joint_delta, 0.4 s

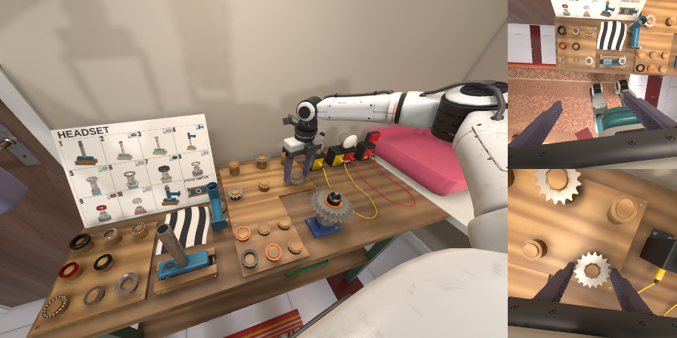R joints 107 58 -120 82 101 -76 23, 504 -409 34, 0 0 -100, -3 -100 0, 77. L joints 153 36 -104 101 -36 105 -114, 304 154 385, 0 0 -100, 0 -100 0, 128. Torso joints 307. Base. Camera 146 -39 475, 68 -35 -64, -46 -89 0

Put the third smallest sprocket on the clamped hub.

R543505525501509435499492 B500500500
